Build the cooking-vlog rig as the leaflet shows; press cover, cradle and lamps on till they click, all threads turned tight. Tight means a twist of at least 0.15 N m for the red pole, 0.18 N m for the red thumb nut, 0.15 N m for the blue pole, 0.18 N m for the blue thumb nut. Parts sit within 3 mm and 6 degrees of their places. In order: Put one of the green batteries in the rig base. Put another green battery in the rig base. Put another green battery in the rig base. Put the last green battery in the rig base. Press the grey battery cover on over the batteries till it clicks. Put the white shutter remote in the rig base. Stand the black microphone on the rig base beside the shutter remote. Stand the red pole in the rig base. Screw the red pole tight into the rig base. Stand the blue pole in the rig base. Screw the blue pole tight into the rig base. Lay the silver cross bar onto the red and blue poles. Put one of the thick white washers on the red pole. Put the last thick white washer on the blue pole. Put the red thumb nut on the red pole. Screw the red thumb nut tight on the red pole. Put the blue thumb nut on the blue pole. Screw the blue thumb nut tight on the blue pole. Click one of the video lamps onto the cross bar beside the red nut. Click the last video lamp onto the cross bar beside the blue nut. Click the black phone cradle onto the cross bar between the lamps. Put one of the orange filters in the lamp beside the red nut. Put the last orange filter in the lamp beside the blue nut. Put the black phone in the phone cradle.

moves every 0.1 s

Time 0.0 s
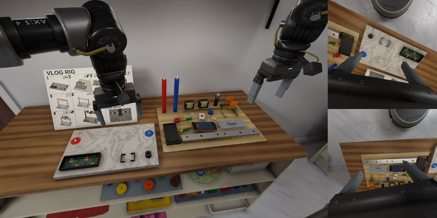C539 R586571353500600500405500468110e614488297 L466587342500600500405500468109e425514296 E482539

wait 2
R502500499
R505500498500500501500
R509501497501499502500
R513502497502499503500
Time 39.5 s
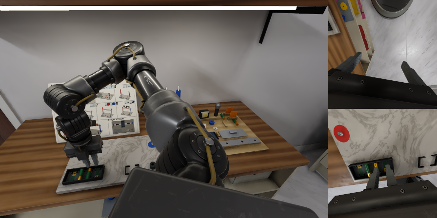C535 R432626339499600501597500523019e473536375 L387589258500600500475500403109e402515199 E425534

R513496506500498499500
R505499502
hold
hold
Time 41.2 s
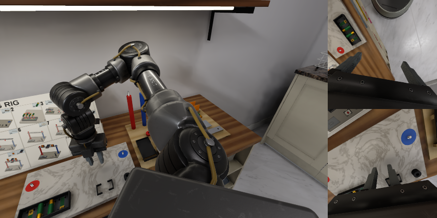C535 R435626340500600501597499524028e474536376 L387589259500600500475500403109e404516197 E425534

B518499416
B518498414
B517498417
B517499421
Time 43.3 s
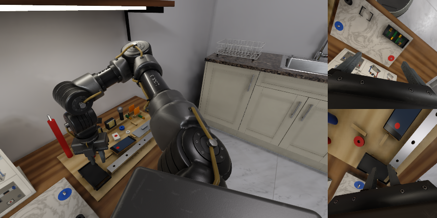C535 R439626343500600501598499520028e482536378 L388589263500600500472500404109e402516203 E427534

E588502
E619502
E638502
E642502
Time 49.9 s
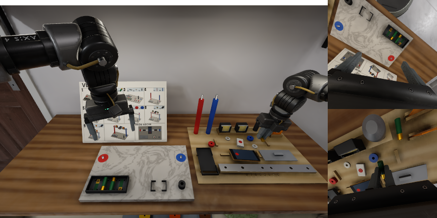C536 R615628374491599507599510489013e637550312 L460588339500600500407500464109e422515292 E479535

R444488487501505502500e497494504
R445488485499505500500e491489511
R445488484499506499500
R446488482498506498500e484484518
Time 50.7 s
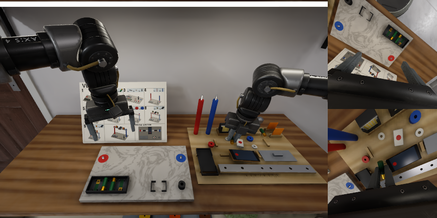C536 R571619361494599509596509473013e625539323 L460589339500600500407500464109e421515292 E479535

R455489485498505498500e465475523
R465491488499504499500e471482517
R480495493
R492498497
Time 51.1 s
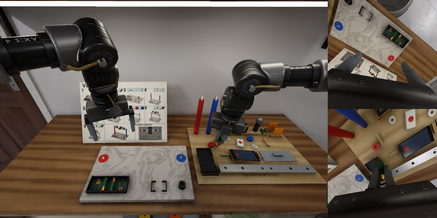C536 R557615357496600508595506468013e615532330 L460589339500600500407500464109e422515292 E479535

hold
hold
hold
B499500503
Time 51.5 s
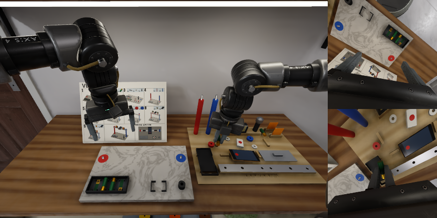C536 R557615357496600508594507468013e614532330 L460589339500600500407500464109e421515292 E479535

B495500514
B490500529
R499499499 L499499498 B485499545
R497498499 L497499498 B481499558
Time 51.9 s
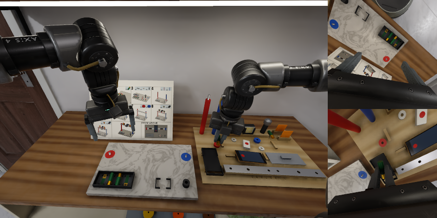C536 R557616356496600508594507468013e612532331 L460589339500600500407500464109e420515289 E479535

L497499498 B477499568
B475498573
B474498578
L500500499 B474498578
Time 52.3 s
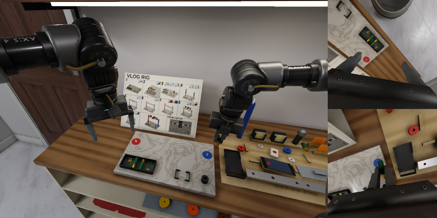C536 R556615357496600508594507468013e614532330 L460589339500600500407500464109e421515292 E479535

B475498573
B477499565
B481499555
L502499501 B485499542
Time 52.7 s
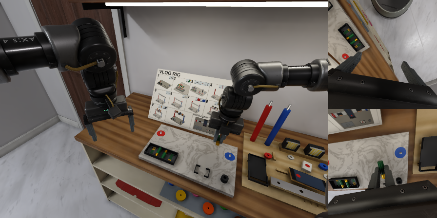C536 R557615357496600508595506468013e614532331 L460589339500600500407500464109e421515292 E479535

B491499528
R501501500
R502501500 L502501501
hold
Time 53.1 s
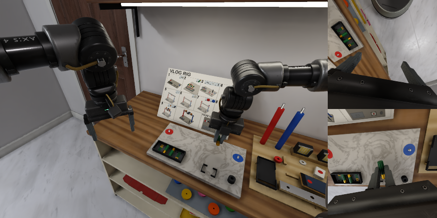C536 R557615357496600508595506468013e615532330 L460589339500600500407500464109e421515292 E479535

hold
hold
hold
hold
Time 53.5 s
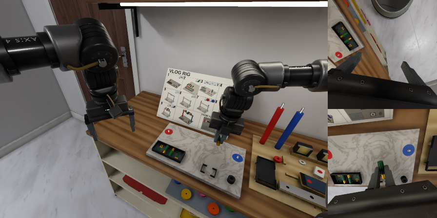C536 R557615357496600508595507468013e615532330 L460589339500600500407500464109e422515292 E479535

hold
hold
hold
hold
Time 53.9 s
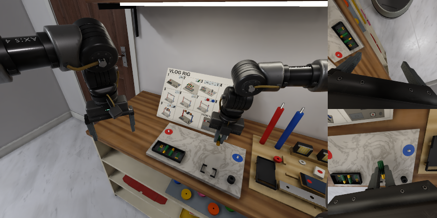C536 R557615357496600508595507468013e614532330 L460589339500600500407500464109e421515292 E479535

E491500
E468500
E434500
E402500
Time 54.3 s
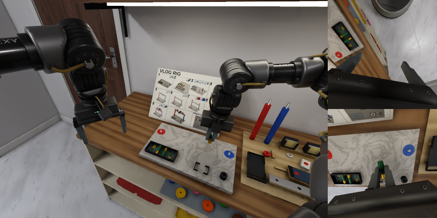C536 R544616361495600508597507478013e604532341 L449589335500600500411500455109e415515284 E473535

E383500
E384499
E405499
E441500
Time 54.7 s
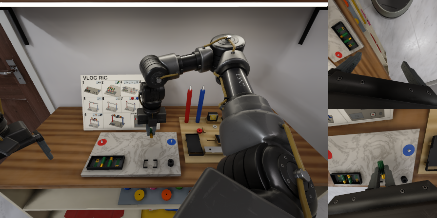C536 R480616366492600505597507523013e542532374 L407589300500600500440500420109e399515239 E447535

hold
hold
hold
hold
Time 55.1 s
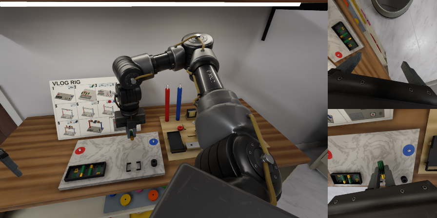C536 R466616363492600504594507533013e527532378 L400589290500600500449500414109e399515229 E441535

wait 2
R492504492500501499500
R483508484499502499500
R471514475499504498500
R464517470498505498500
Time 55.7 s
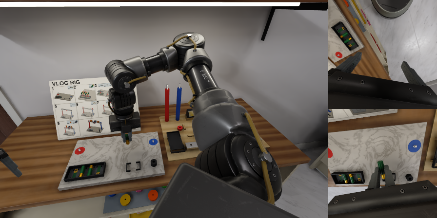C536 R460618358493600503595505530013e519532377 L400589290500600500449500414109e399515229 E441535

R460519466498506498500
R460519465498506498500e442504485
R460519465498506497500e442505482
R462518466498506497500e446507480
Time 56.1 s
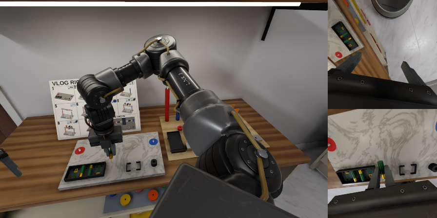C536 R445626345497600501597502523013e496533371 L400589290500600500449500414109e399515229 E441535

R466515470498505498500
R475512477499504499500
R486507487
hold
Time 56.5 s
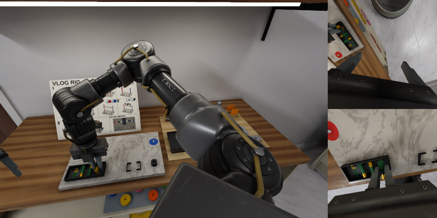C536 R435631336500600500599500517013e483536365 L400589290500600500449500414109e399515229 E441535

R499500499
hold
hold
R500501500
R500503500
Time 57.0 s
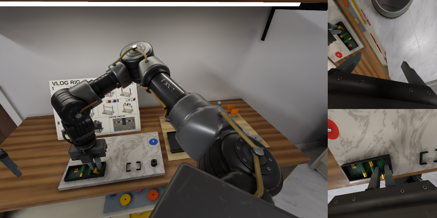C536 R435631336499600500599501517013e482537365 L400589290500600500449500414109e399515229 E441535

R501505501
R500505501
R500505501
R500504501
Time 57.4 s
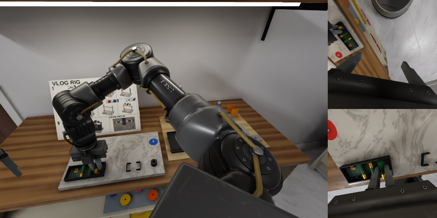C536 R435633336499600500599501517013e482538365 L400589290500600500449500414109e399515229 E441535

R500503501
R500504501
R500505500
R501507500
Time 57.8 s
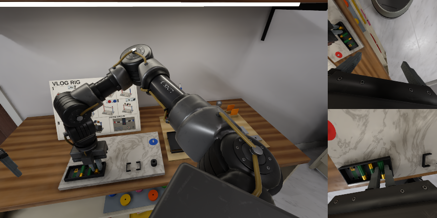C536 R435634336499600500599501517013e482539366 L400589290500600500449500414109e399515229 E441535

R501509500
R501510499
R501510500
R501511500
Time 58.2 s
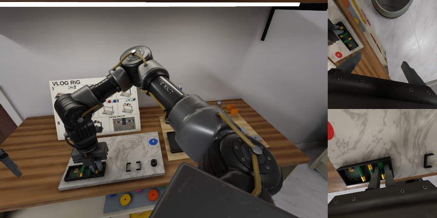C536 R434636336499600500599501517013e481540366 L400589290500600500449500414109e399515229 E441535

R501510500
R501508500
hold
hold
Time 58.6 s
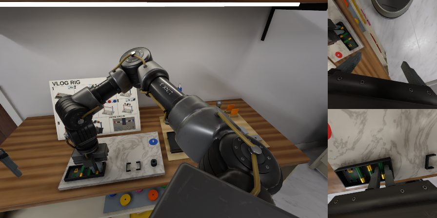C536 R435637336499600500599501517013e481541366 L400589290500600500449500414109e399515229 E441535

hold
R500503500
R500500500500500499510
R500500500500500499506
R500499500
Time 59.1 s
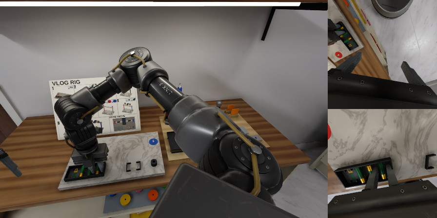C536 R435637336500600500599500517023e481541365 L400589290500600500449500414109e399515229 E441535

hold
hold
hold
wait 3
R501492500
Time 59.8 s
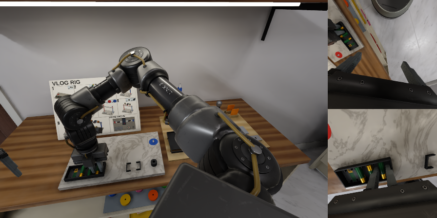C536 R435637336500600500599500517019e481541365 L400589290500600500449500414109e399515229 E441535

R502484500
R508474500498499500500
R515467500497497500500e521477506
R524463501496495500500
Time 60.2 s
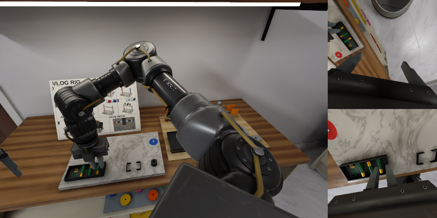C536 R438628336500600498598500519019e486535367 L400589290500600500449500414109e399515229 E441535

R530462501496493499540
R533463501495493499540
R532464501495493499540
R526471501496494499534e531479504
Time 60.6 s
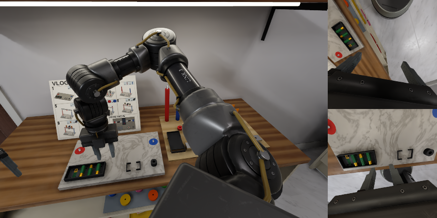C536 R449614337501600492596501527045e500527371 L400589290500600500449500414109e399515229 E441535

R520478500497495499500e523477499
R511487499
hold
hold
